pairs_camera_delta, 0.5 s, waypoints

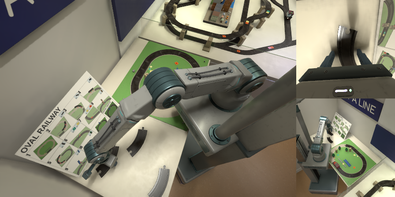R -199 310 741, -2 51 86, -90 -38 21, 70. Base. Camera 1617, 2 -51 -86

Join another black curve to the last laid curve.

position x=+0 y=+2 z=+3 | base forward=+0 left=+0 turn_left=+0.0
